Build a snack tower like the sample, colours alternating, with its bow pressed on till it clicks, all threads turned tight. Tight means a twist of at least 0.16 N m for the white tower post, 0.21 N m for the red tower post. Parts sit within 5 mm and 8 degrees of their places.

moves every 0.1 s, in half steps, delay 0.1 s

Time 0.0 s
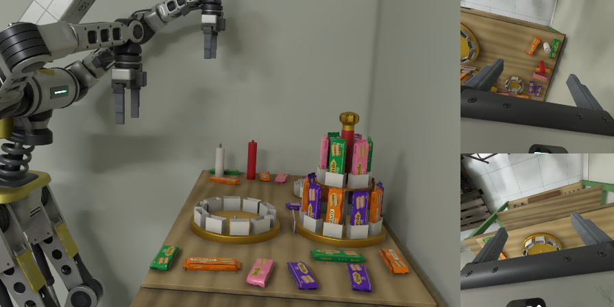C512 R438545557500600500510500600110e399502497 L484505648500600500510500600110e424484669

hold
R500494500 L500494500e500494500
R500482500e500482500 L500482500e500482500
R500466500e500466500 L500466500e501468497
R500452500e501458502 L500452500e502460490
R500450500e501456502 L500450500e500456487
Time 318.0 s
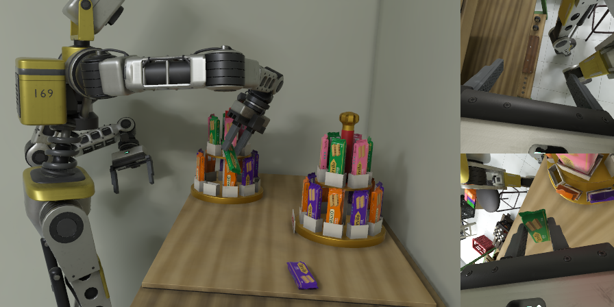C512 R503565576454589494566539564036e499509514 L428610628523578442406532506110e351585633

R520442551538490520500
R522436560545486525500
R525436566550486525500
R524438570550486525500
R523444571548486526500
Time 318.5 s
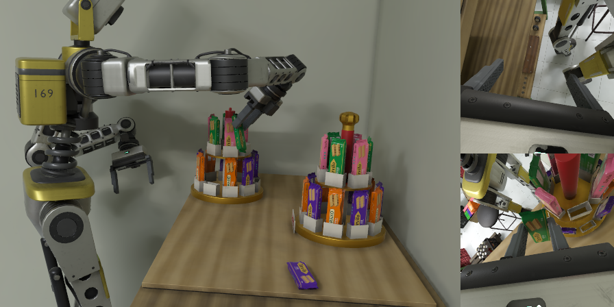C512 R509549592436574521552521583036e501511521 L428610628523578442406532506110e350585633

R522458574546488527500
R522478569541490525500
R515506546525494515500
R505524520510498506500
R500518504
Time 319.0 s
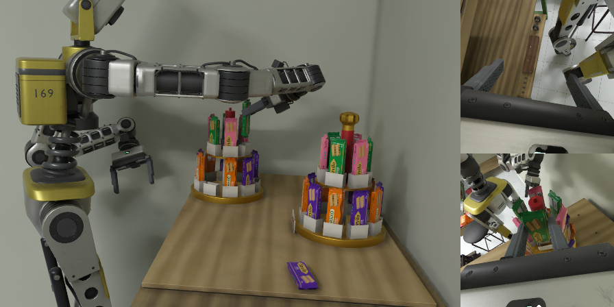C512 R514544608421551535541501591036e502518541 L428610628523578442406532506110e350585633

R502508499
hold
R500500500
R500502500
R500510500502500499500
R500522500
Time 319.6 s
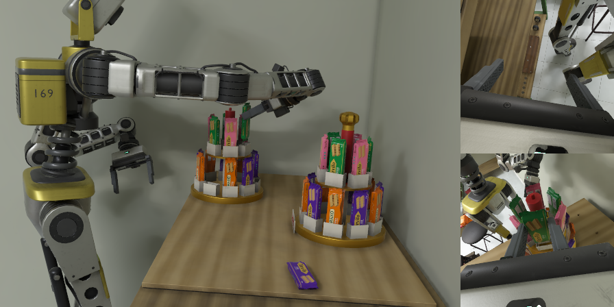C512 R514546608421550536541500591036e502519542 L428610628523578442406532506110e350585633

R500532500500502500500
R500538500
R500534500500500500500
R500526500
R500514500
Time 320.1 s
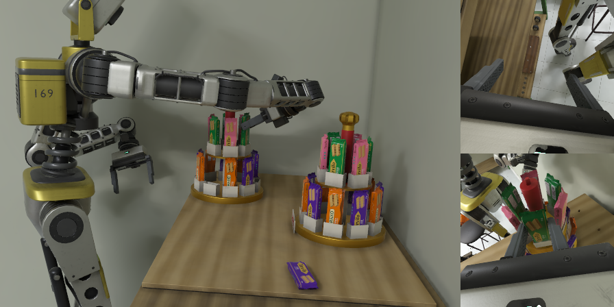C512 R514554608421550536542500591036e502523542 L428610628523578442406532506110e351585633

hold
hold
hold
R500500500500500500510
hold
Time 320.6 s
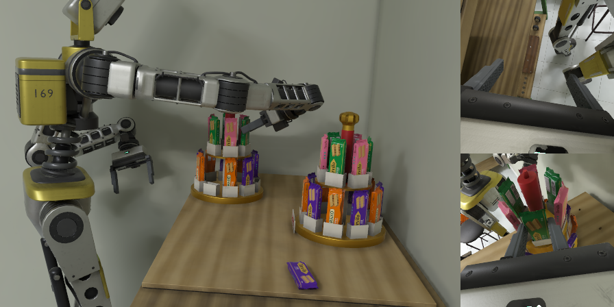C512 R514556608421550536542500591041e502524542 L428610628523578442406532506110e350585633

hold
hold
R500490500
R500472500e500482496
R499452489498508501500e506472471
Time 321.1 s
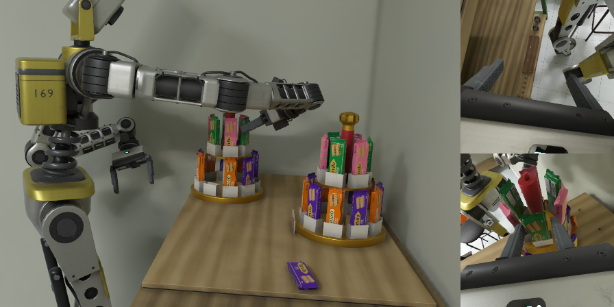C512 R514554608421550536542500591046e502524542 L428610628523578442406532506110e350585633

R500436471492520502500
R503438445485534505500
R504454425479550508500
R505472413477558513500
R505480409475560518500
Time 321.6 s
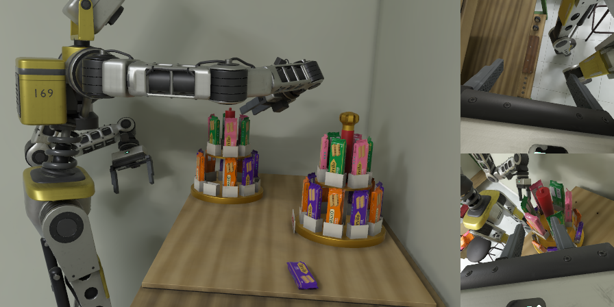C512 R515540595433553553567513573046e501516520 L428610628523578442406532506110e350585633

R509488407474560524500
R511494406473560528500
R514500407473560531500
R516506408474560534500
R518510407473560537500
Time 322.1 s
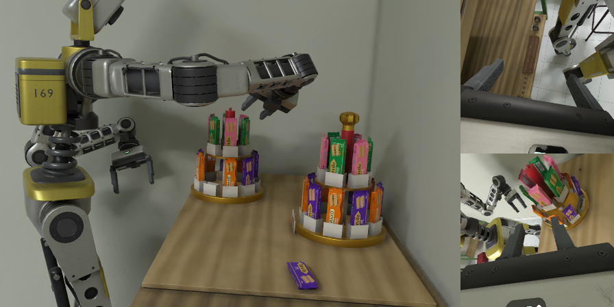C512 R517538569456555572587545519046e485515489 L428610628523578442406532506110e350585633

R520516406474558539500
R521520408473558541500
R519526409474558543500
R520530411474558543500
R522536410472558544500
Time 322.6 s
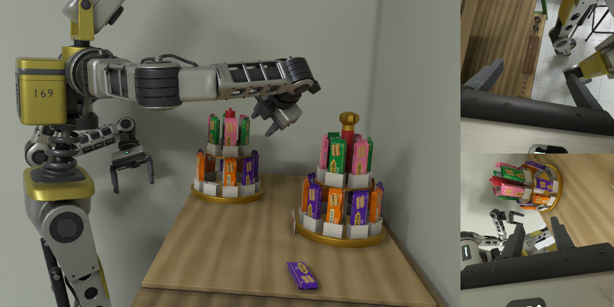C512 R522543544477560577558572461046e470516475 L428610628523578442406532506110e350585633

R522540412471558542500
R521542415471558542500
R521544415473558541500
R521548415472558540500
R522552416469558537500
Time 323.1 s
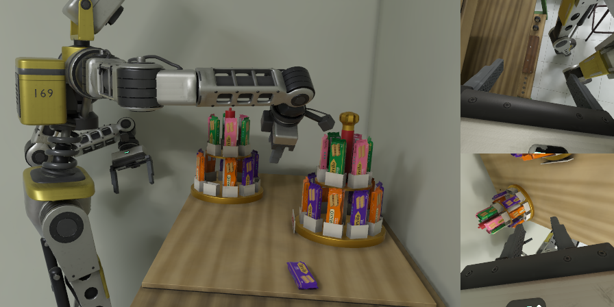C512 R528555520491573568495568427046e462516470 L428610628523578442406532506110e350585633

R522554416468558535500
R521556417469560532500
R521558419468560531500
R521560419466558527500
R521562419465558523500
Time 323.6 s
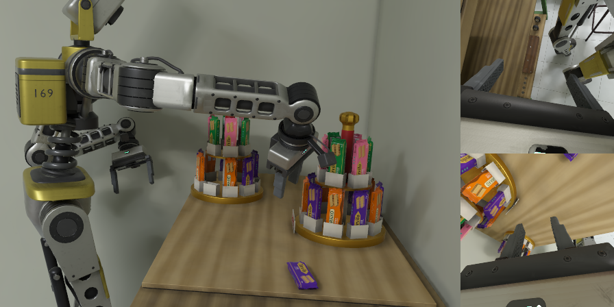C512 R534570496498588547435535432046e463516471 L428610628523578442406532506110e350585633

R520564420463558520500
R520564420463556515500
R521564424463554511500
R520564426463552506500
R516554439469542504500e526504518 Le501500502
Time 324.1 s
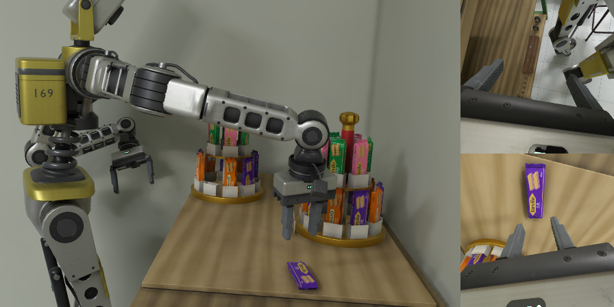C512 R540588475500599515405504470046e469518474 L428610628523578442406532506110e350585633

R511536457479528501500
R507518477487516500500
R500508491
hold
hold
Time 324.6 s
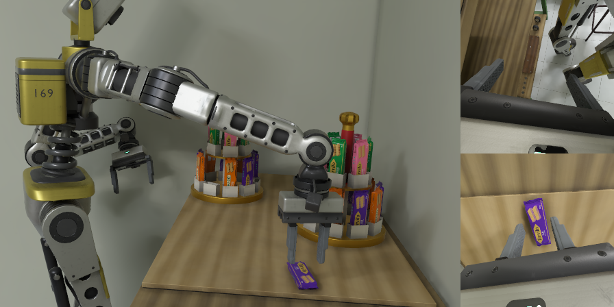C512 R541595466500600500401500488046e473519477 L428610628523578442406532506110e350585633

R500500500
R500506500
R500518500
R501530502
R501540502
R501542502
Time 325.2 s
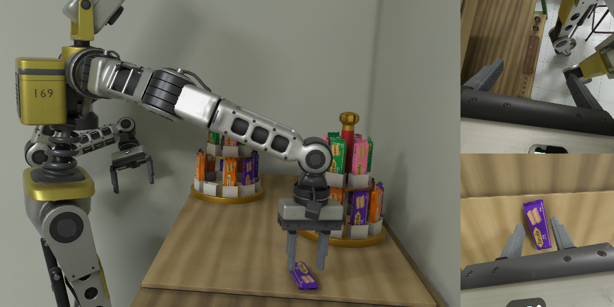C512 R541600467500600500401500488046e474520478 L428610628523578442406532506110e350585633

R501534502
R500522500
hold
hold
hold
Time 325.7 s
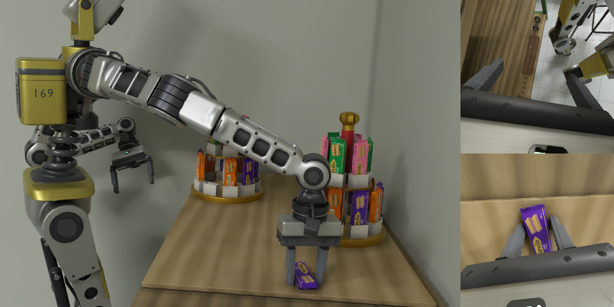C512 R541606467500600500401500488046e477523480 L428610628523578442406532506110e350585633

R500500500500500500497
R500500500500500500496
R500500500500500500497
hold
R500500500500500500497
hold
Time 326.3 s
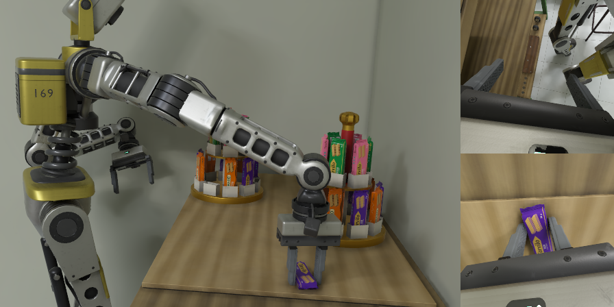C512 R541606467500600500401500488040e477523480 L428610628523578442406532506110e350585633

R500500500500500500497
hold
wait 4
Re492510497
hold
Re492512497
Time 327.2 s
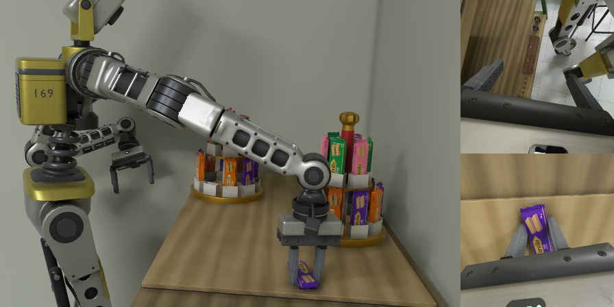C512 R542606467500600500401500488036e476524480 L428610628523578442406532506110e350585633

hold
Re495512498
hold
Re495516498
hold
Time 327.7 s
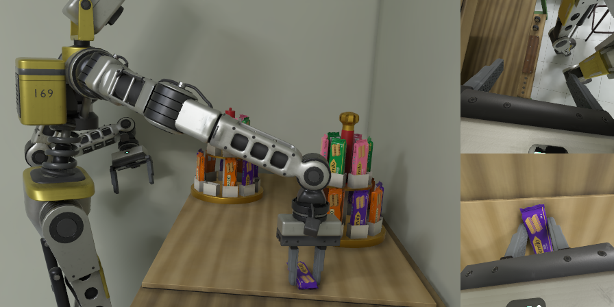C512 R542606467500600500401500488036e475527479 L428610628523578442406532506110e350585633

Re497516499
hold
Re493516499
Re491520500
hold
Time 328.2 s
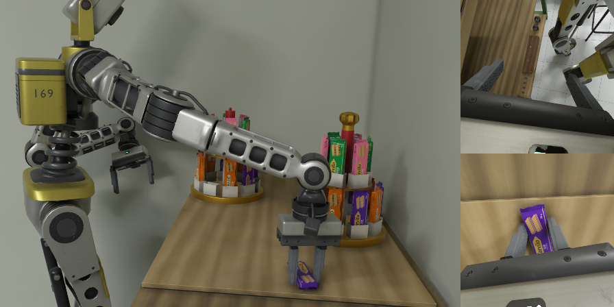C512 R541606467500600500401500488036e474531479 L428610628523578442406532506110e350585633

Re495518503
Re493524503
Re495524504
Re495522504
Re496524506
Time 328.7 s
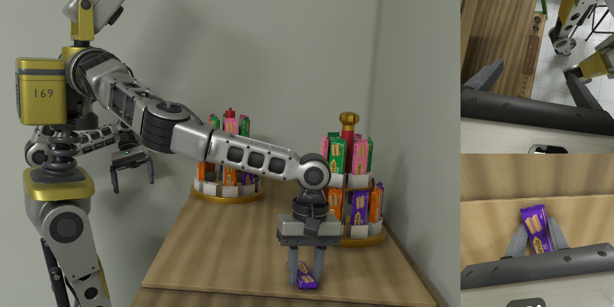C512 R541606467500600500401500488036e472536480 L428610628523578442406532506110e350585633

Re497526508
Re498526510
Re500528513
R500492500
R500474500e497502499
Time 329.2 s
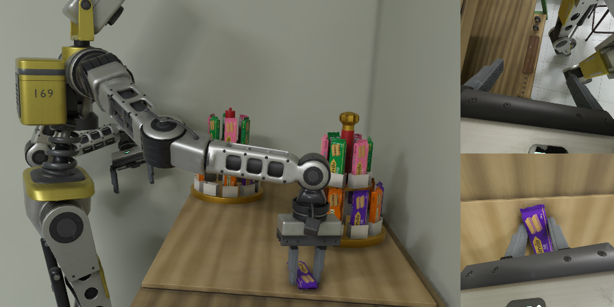C512 R542606467500600500401500488036e472543482 L428610628523578442406532506110e350585633

R496454511503494496500
R489436534509484491500
R482436555515472486500e450484460
R477454568520464482500e446510470
R473472573522462481500e446530484
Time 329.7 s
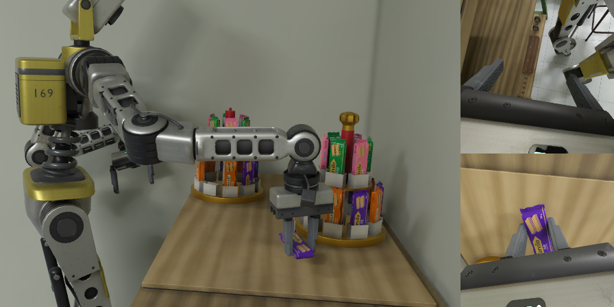C512 R539592475507599509404510473036e464541476 L428610628523578442406532506110e350585633

R470476581522456476500e444546493
R466474591523452469500
R462476598520450464500
R460478598519450460500
R459480599518452458500
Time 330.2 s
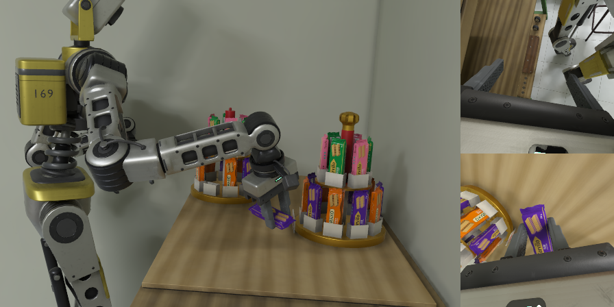C512 R530585499525591534431542441036e448553475 L428610628523578442406532506110e350585633

R459480599514452456500
R459482601512454455500
R458484602511456453500
R458486602509460449500
R457484600508462447500
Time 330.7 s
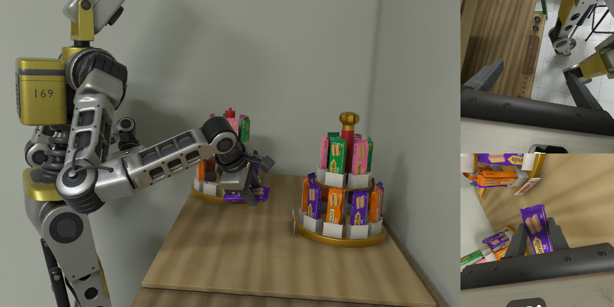C512 R518581527541571558486568428036e431568482 L428610628523578442406532506110e350585633

R457484600506464446500
R458484602504466443500
R458484602503468441500
R458482602501472442500e446526559
R459480601500476440500e449522560
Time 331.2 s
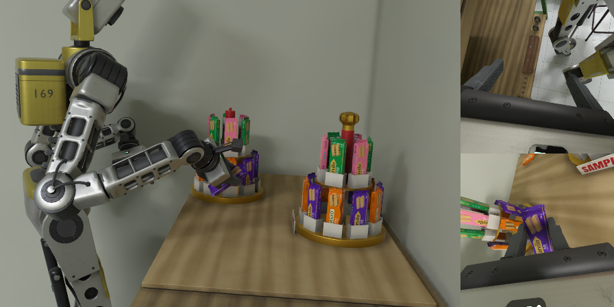C512 R506576555550543575545561435036e415578496 L428610628523578442406532506110e350585633

R459478601499478438500e452514554
R459476601499480438500e460510550
R462472602499484438500
R464476601499488438500
R468484597499490441500
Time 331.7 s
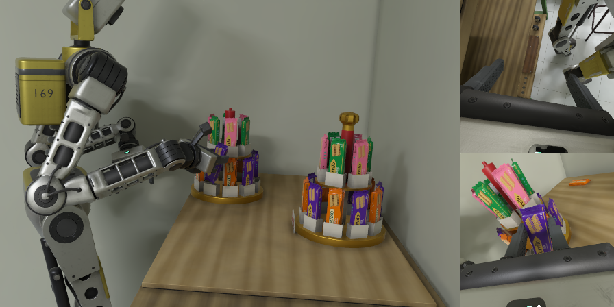C512 R496569583553513584581523446036e403582511 L428610628523578442406532506110e350585633

R477506568498494459500
R489528534500498480500
R496530511499498494500
hold
hold
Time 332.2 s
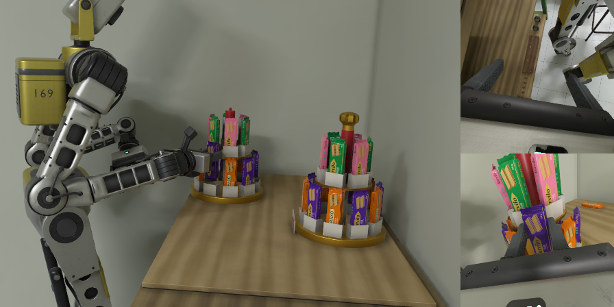C512 R492572596552500586586500448036e401582515 L428610628523578442406532506110e350585633

R499512498
R499524498
R500532500
R500534500
R500534500
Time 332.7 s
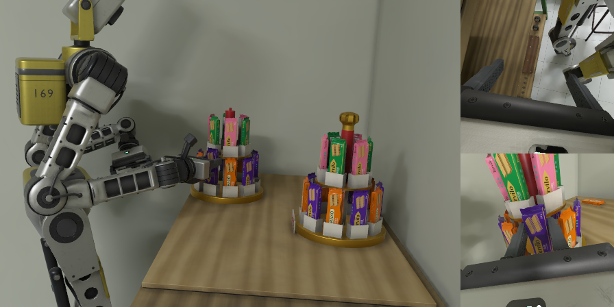C512 R492577596551500586586500449036e401582513 L428610628523578442406532506110e350585633

R500528500
R500514500
R500504500
hold
hold
R500500500499500498527
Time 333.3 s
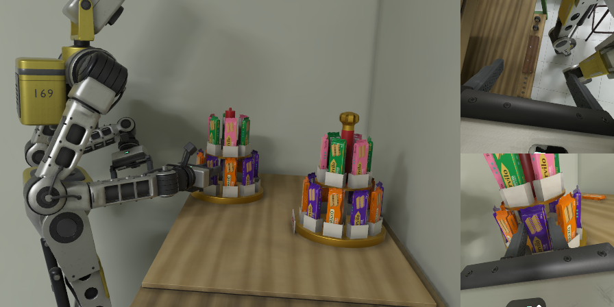C512 R492582596551500586586500449036e400582514 L428610628523578442406532506110e350585633

hold
hold
hold
R498500496
R490500485
